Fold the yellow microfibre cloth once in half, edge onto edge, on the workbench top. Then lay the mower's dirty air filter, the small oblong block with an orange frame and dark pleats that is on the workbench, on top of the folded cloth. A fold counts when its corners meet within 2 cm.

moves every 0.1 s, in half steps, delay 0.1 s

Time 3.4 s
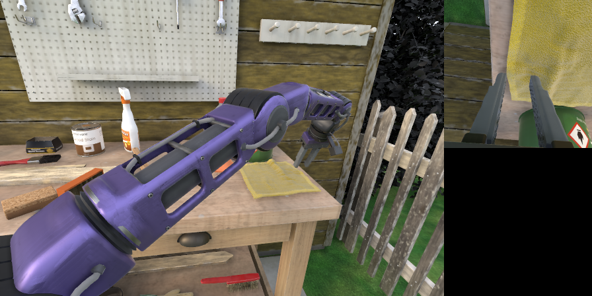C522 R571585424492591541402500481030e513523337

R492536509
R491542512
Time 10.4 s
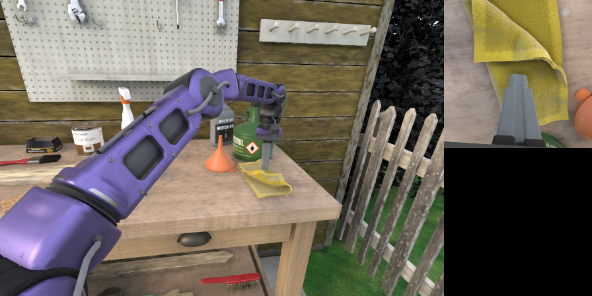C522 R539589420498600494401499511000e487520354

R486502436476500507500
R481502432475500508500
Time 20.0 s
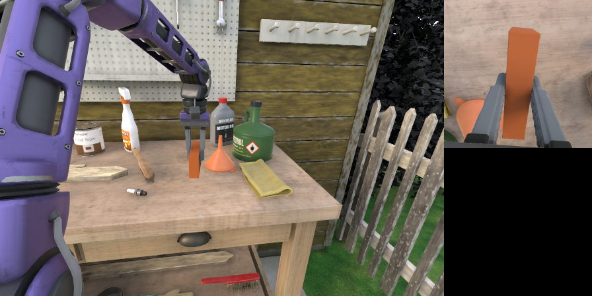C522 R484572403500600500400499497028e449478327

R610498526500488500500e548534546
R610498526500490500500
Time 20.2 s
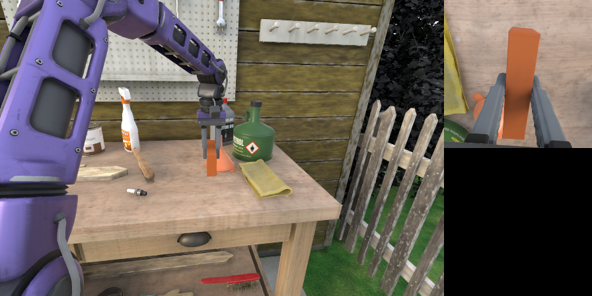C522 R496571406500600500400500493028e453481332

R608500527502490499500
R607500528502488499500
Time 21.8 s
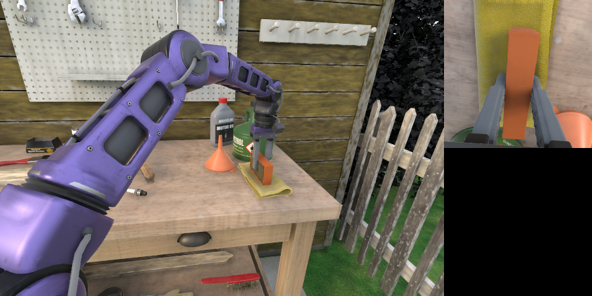C522 R534584415500600500402500479028e480504348

R500510500
R500510500
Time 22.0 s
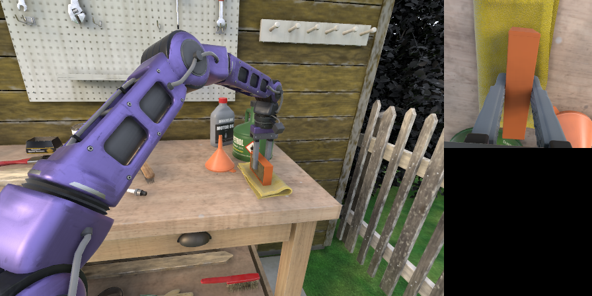C522 R534584415500600500402500479028e480504349

R500510500
R500508500
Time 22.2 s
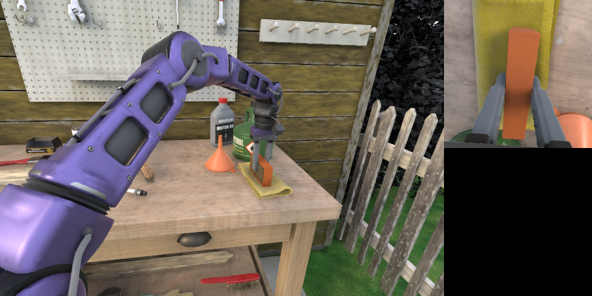C522 R534586415500600500402500479028e480504349

R500500500
hold
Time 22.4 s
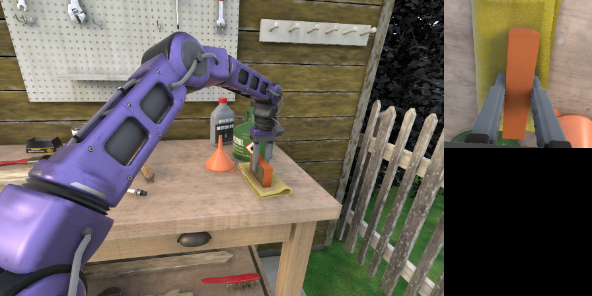C522 R534586415500600500402500479028e480505349

hold
hold
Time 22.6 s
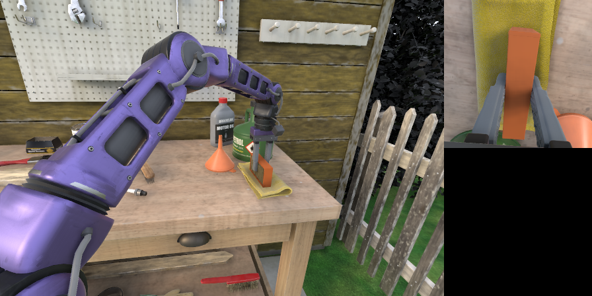C522 R534586415500600500402500479028e480505349

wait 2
R500500500500500500532
hold
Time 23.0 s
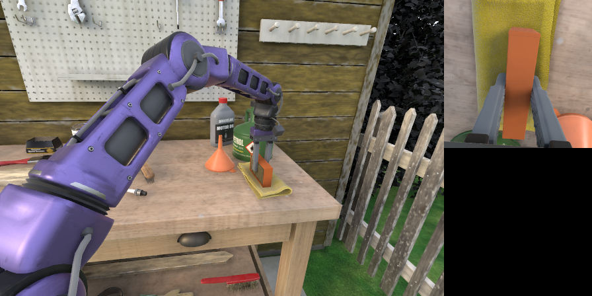C522 R534586415500600500402500479028e480505349

hold
hold
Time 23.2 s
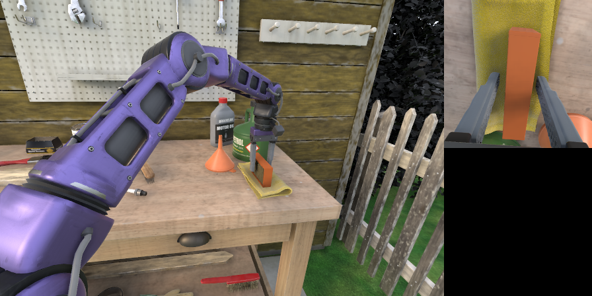C522 R534586415500600500402500479055e480505349

hold
R500488500
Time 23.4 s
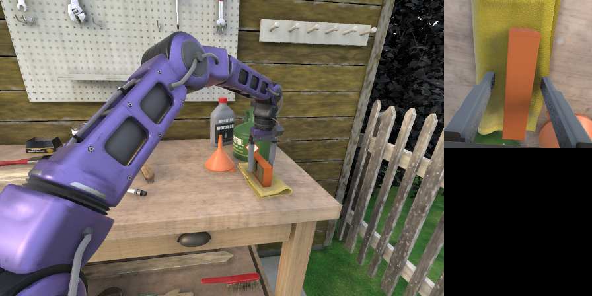C522 R534586415500600500402500479060e480505349

R498470501
R499450498
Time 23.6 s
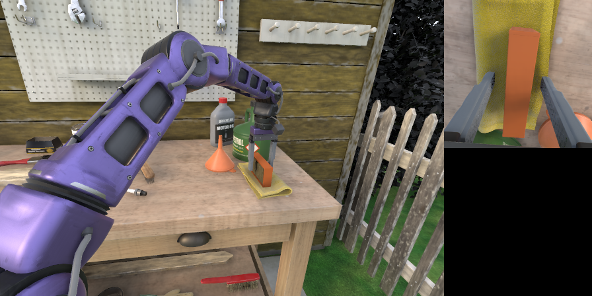C522 R534584415500600500402500479060e480504349

R498438497
R494430490
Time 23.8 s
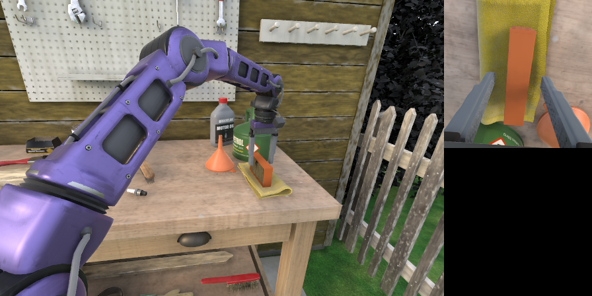C522 R534578415500600500402500479060e480503348

R488428479
R481432467
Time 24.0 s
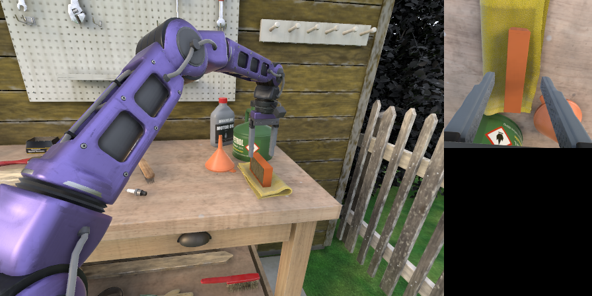C522 R533571414500600500402500479060e479500346

R477436460
R478446462
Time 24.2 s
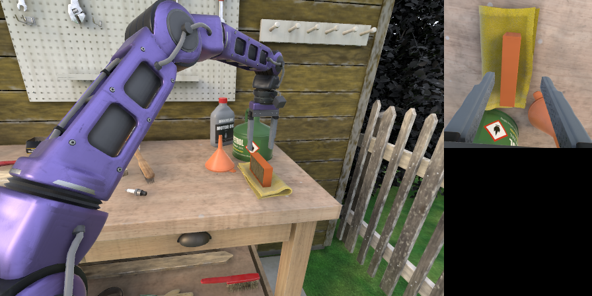C522 R531563410500600500402500479060e477495342

R485458470
R490476483
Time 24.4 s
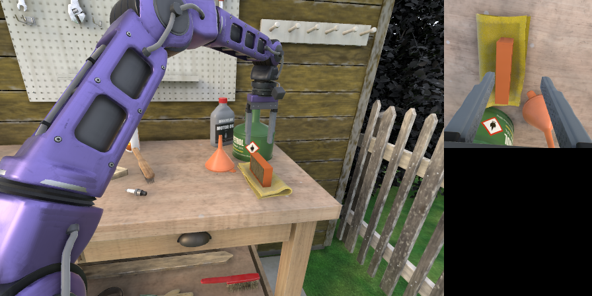C522 R528558406500600500402500479060e474490338

hold
hold
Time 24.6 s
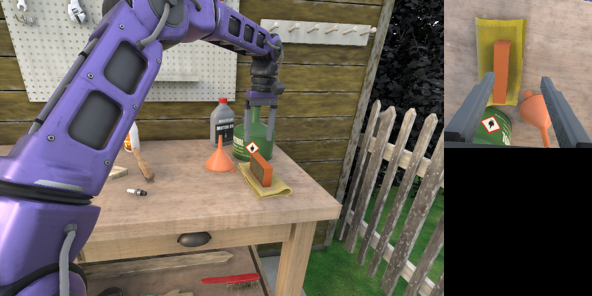C522 R528556404500600500402500479060e473488336

hold
R500500500
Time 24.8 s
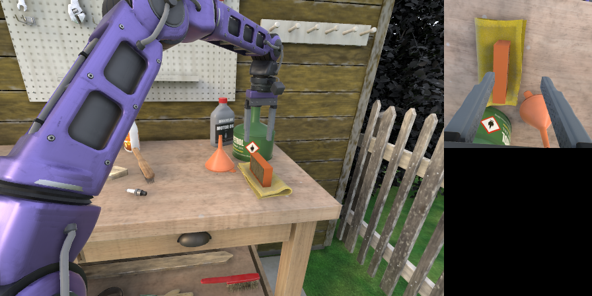C522 R528556404500600500402500479060e473488336

hold
hold
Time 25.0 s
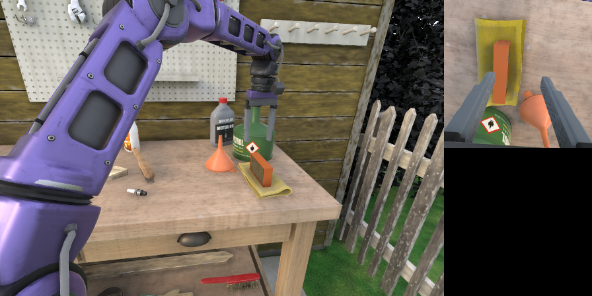C522 R528556404500600500402500479060e473488336

hold
hold
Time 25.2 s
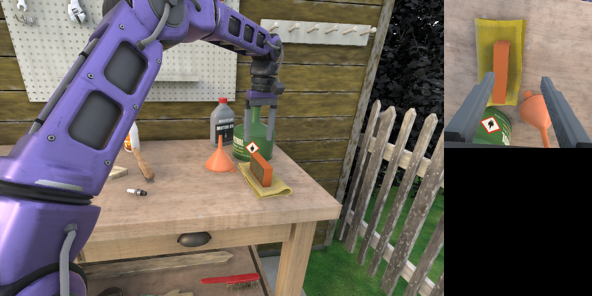C522 R528556404500600500402500479060e473488336

hold
hold
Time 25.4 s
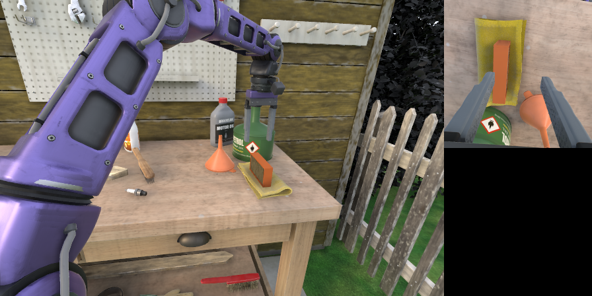C522 R528556404500600500402500479060e473488336

done
